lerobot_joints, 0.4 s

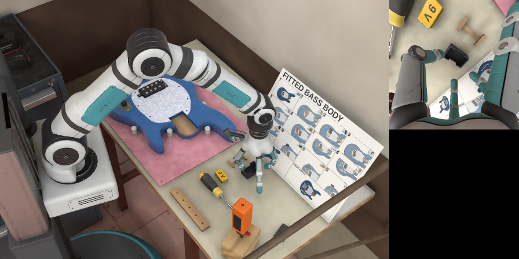R joints 6 39 97 0 43 -6, 618 -60 53, 0 0 -100, 100 0 0, 68, tips 0 -45 146, 113 -37 129, 26 36 146, -21 29 147, -113 -37 129. Torso joints 665. Base. Camera 119 -972 1354, 21 64 -74, 94 -33 -2
{"j1.pos": 6.3, "j2.pos": 39.4, "j3.pos": 97.2, "j4.pos": 0.2, "j5.pos": 43.4, "j6.pos": -6.2, "grip.pos": 43, "thumb_x.pos": 0.0, "thumb_y.pos": -44.7, "thumb_z.pos": 146.4, "index_x.pos": 113.2, "index_y.pos": -36.8, "index_z.pos": 128.8, "middle_x.pos": 25.8, "middle_y.pos": 36.2, "middle_z.pos": 146.2, "ring_x.pos": -21.4, "ring_y.pos": 29.5, "ring_z.pos": 146.9, "little_x.pos": -112.7, "little_y.pos": -36.7, "little_z.pos": 128.9, "t1.pos": 665.1, "forward.pos": 0.0, "left.pos": 0.0, "turn_left.pos": 0.0}

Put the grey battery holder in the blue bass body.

{"j1.pos": 6.2, "j2.pos": 41.9, "j3.pos": 97.7, "j4.pos": 0.2, "j5.pos": 40.4, "j6.pos": -6.1, "grip.pos": 43, "thumb_x.pos": 0.0, "thumb_y.pos": -44.8, "thumb_z.pos": 146.4, "index_x.pos": 112.9, "index_y.pos": -36.5, "index_z.pos": 129.3, "middle_x.pos": 26.0, "middle_y.pos": 36.7, "middle_z.pos": 146.2, "ring_x.pos": -21.5, "ring_y.pos": 29.9, "ring_z.pos": 147.0, "little_x.pos": -112.8, "little_y.pos": -36.7, "little_z.pos": 128.6, "t1.pos": 665.1, "forward.pos": 0.0, "left.pos": 0.1, "turn_left.pos": 0.0}
